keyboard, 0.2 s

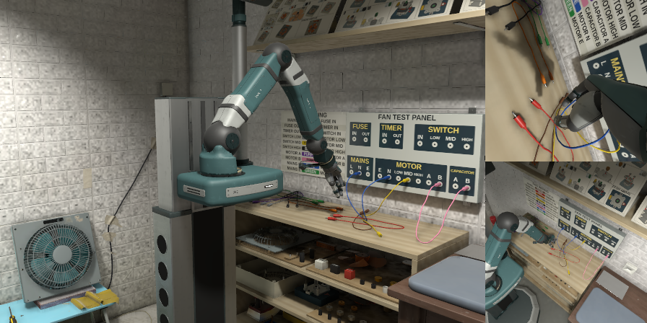R 371 356 1659, 29 94 -16, 49 0 87, 13, tips 15 27 124, 15 67 125, 7 43 74. Base. Camera 457, 0 14 99, 100 1 0

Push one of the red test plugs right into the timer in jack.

> d6 f28 w5 x1
